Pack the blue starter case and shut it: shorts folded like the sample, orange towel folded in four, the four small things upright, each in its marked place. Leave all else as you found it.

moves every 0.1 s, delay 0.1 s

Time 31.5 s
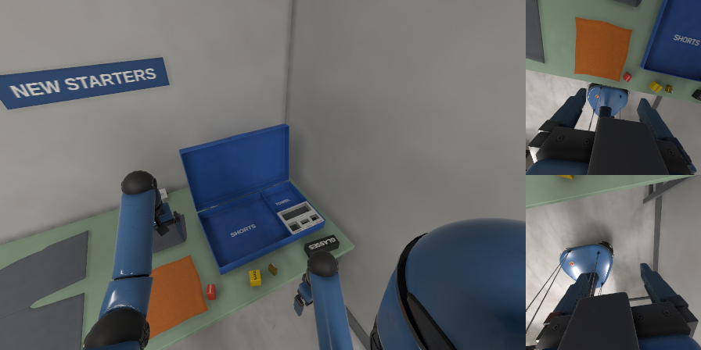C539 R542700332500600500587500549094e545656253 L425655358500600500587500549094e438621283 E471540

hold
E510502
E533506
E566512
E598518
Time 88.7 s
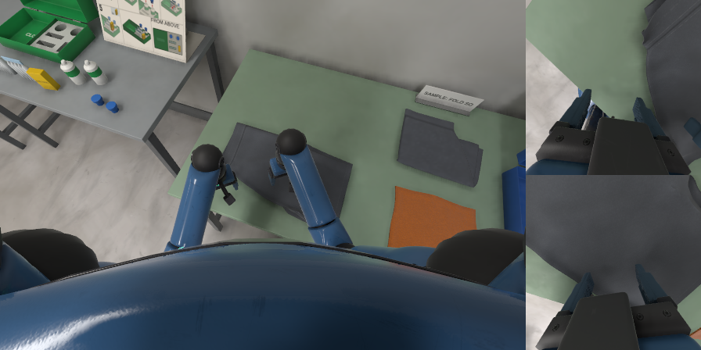C566 R522685334501600502594499535073e552647262 L471684320501600502591498540073e449648245 E500566

R508501521501490499497 L512499498501489499497
R508500521501490499500 L512499498500489500500
R508500521501490500497 L512500499500488500497
R507501520500490500500 L515501498501488499500
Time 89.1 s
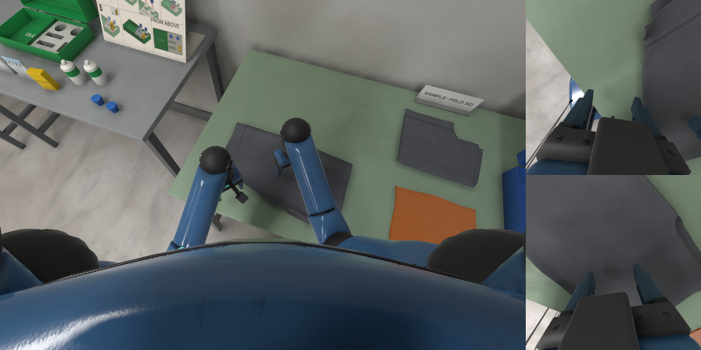C566 R526685344501600503587498549067e551646269 L476684319501600503583498556067e449648246 E500566

R506502518499489500496 L520502497501489499496
R505502517499487501500 L523503497500489499500
R505502516498487501497 L524504498500489499497
R506502516498487501500 L525503498501489498500
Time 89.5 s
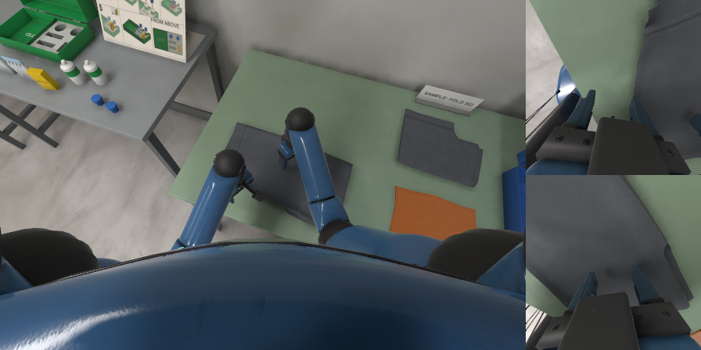C566 R528686352499600500576500565060e550644276 L486686318501600504572496570060e450648247 E500566

R506502517499487501496 L525503498501489498496
R506503517498488501500 L524503498501489499500
R505503516498488501497 L524503497500489499497
R505502517499487501500 L524503497500489498500
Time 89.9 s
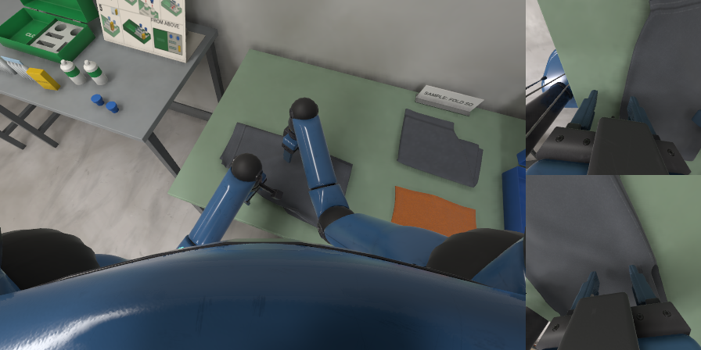C566 R531688359498600497562504578053e550641284 L497687317502600506559494581053e452648250 E500566

R506502517499487501496 L524503498501489498496
R506502516498487501500 L524503498501489499500
R506502516498487501497 L524503498501489499497
R506502517498487501500 L524503498500489499500
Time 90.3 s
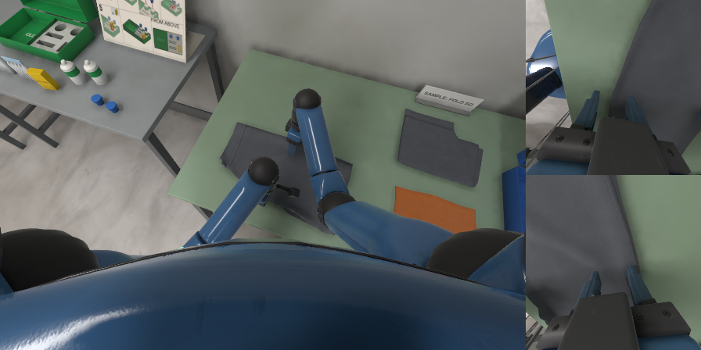C566 R533689367497600494545507589046e549637292 L508689316502600508544492590046e455648254 E500566

R506503517498488501500 L524504497500489499500
R504502512499491501500 L518502498501492499500
L508500499
R500499500 L501499500500499499500
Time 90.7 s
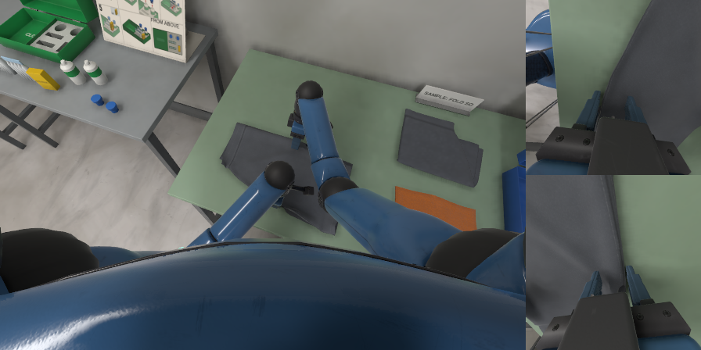C566 R535690372497600491532509594046e549633298 L515690316502600508533491594046e458647256 E500566

hold
hold
hold
hold
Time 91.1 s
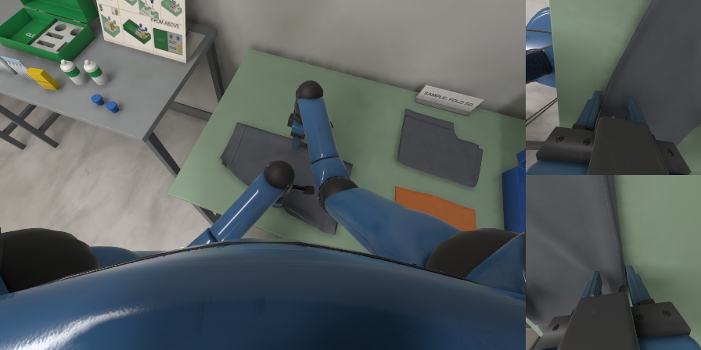C566 R535690372497600492533509594046e550633298 L515690316503600508532491594046e458647256 E500566

R500501501
hold
hold
L500500500
R500503499 L500503500
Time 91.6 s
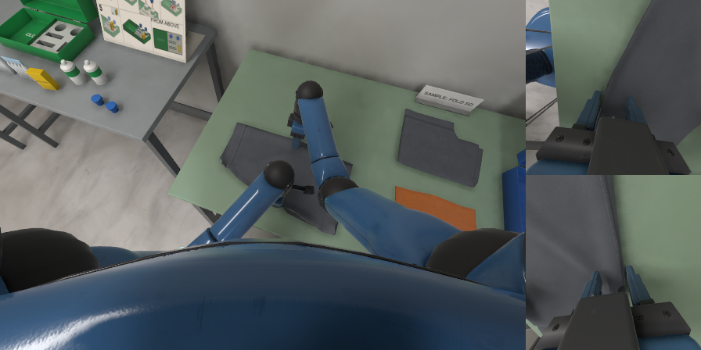C566 R535690372497600492533509594046e550633298 L515690316503600508533491594046e458647256 E500566

R500506499 L499506500
R500507500 L499507499
R500507500 L500507499
R500506500 L500507499
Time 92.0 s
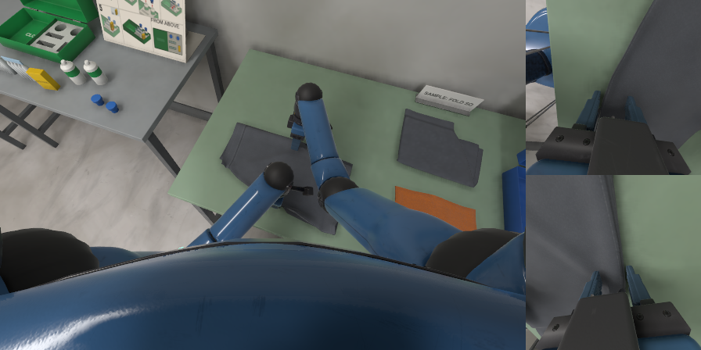C566 R535693372497600491533509594046e549633298 L515692316503600508533491594046e457647255 E500566

R500506499 L500506499
R500507500 L500506499
R500507500 L500506499
L499504499
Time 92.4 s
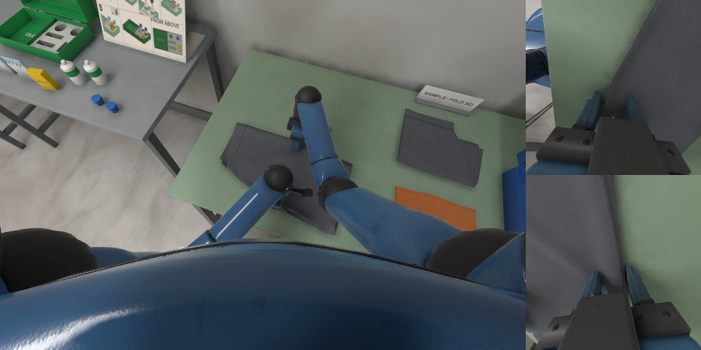C566 R535696372497600492533509594046e549633298 L515695315503600508533491594046e457648255 E500566

hold
hold
hold
R500502500 L500502500
R500503500 L500503500
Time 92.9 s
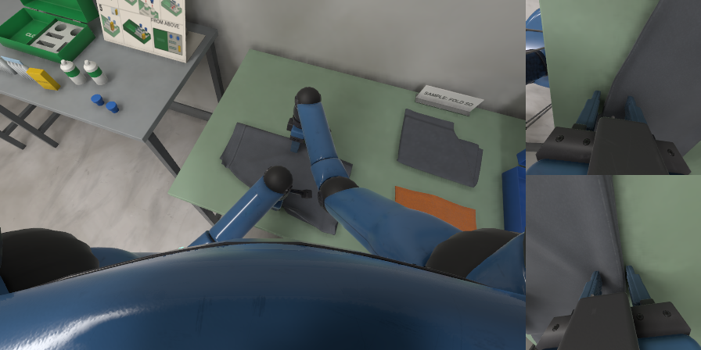C566 R535696372497600492533509594046e549633298 L515696315503600508533491594046e457648255 E500566

hold
hold
R500503500499500500495 L500502500500500500495
R499503499499500500491 L500502500501500500491
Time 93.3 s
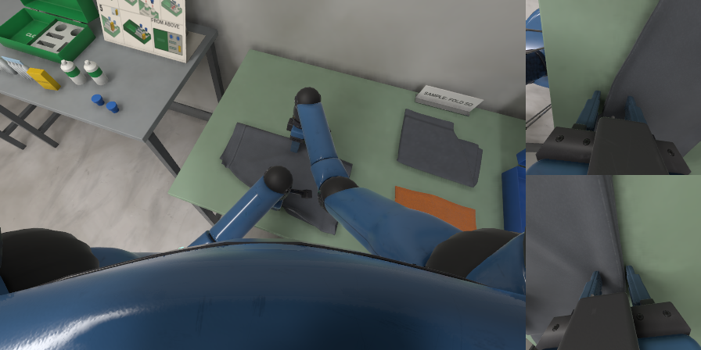C566 R535696372497600492533509594046e549633299 L515696316503600508533491594046e457648255 E500566

R499503498498500501500 L501502501
R499503497498500501486 L501502503501500499487
R499503497498500500500 L501502503502500499500
R499503497498500500495 L501501503502500500495
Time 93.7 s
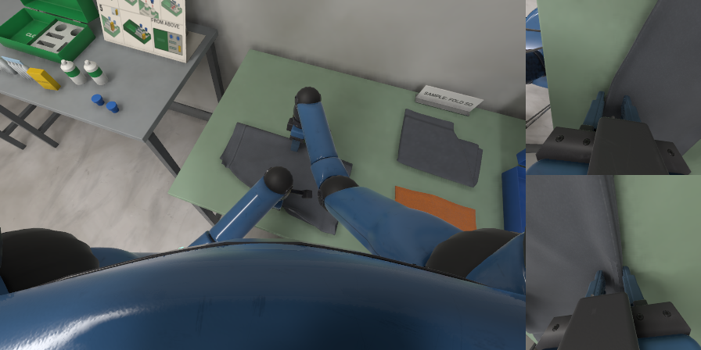C566 R535696372496599490533510594033e549633299 L515696316504599510533489594032e456648254 E500566

R499503496498500501500
R499503496498500501493 L501501503501500499496
R499503496497500501500 L501501503502500499500
R498502496497500501494 L501501503502500499495
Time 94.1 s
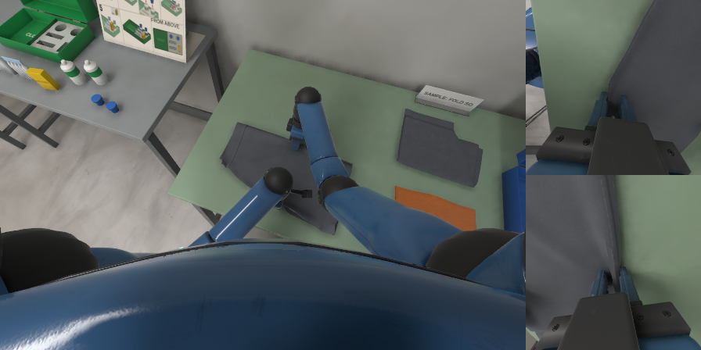C566 R534696371496599488533513594024e549632300 L515696317504599513532487594024e456648254 E500566

R498503495497499501500 L501501503502500499500
R499503496497499501494 L501501503503500499494
R499503496497500501500 L501501503503500499500
R499503496497500501494 L501501503502500499495
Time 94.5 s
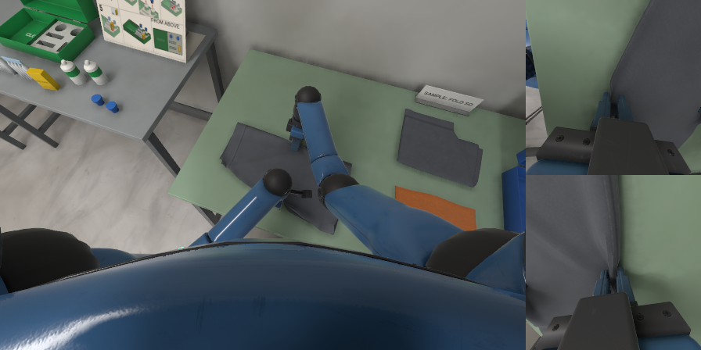C566 R534696370494599484532517593016e550632301 L516696318506598516532483593015e455648253 E500566

R499502496 L501501504
R499502496499500500494 L501501504501500500496
L501501503
R499503497 L501501502
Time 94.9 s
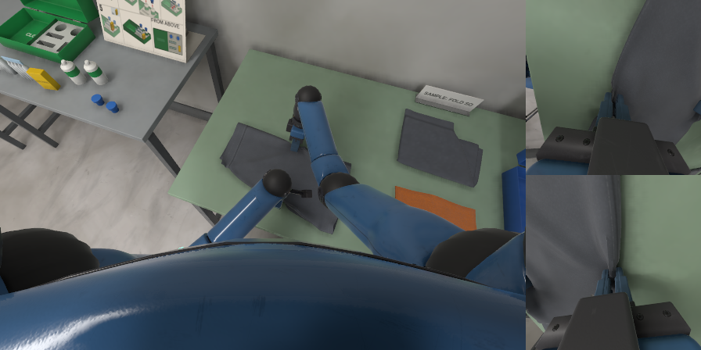C566 R533696369494598482532519593011e549632300 L516696319506598518532481593008e455648254 E500566

hold
hold
hold
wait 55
R500500498 L499500500
